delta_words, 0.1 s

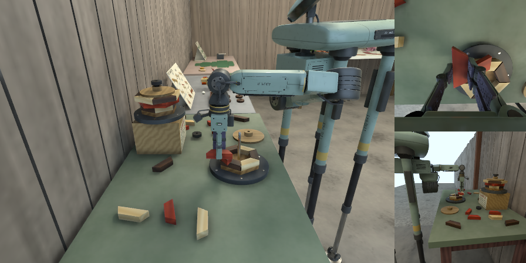R 60 416 738, -1 100 0, 10 0 99, 29. Base. Camera 531, -2 42 91, 100 4 0

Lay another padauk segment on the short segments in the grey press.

R right 50 up 1 away 3 ccw 1 close 10 B500500500
